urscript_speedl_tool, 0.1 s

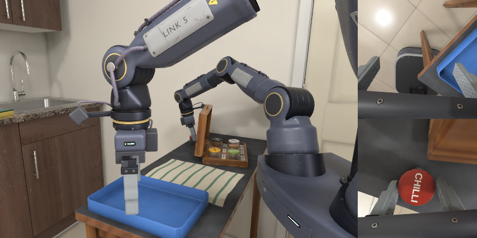R 83 370 1262, 28 96 -1, -4 0 -100, 55. L -82 229 431, 0 100 0, -12 0 99, 110. Base. Camera 411, 0 21 98, 100 -1 0

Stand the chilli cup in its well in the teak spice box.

speedl(in_tool([0.000, 0.000, 0.000, 0.00, 0.00, 0.00]), a=5) # right
rq_move(163) # right
speedl(in_tool([0.000, 0.000, 0.000, 0.00, 0.00, 0.00]), a=5) # left
rq_move(0) # left
set_base([0.000, 0.000, 0.00])
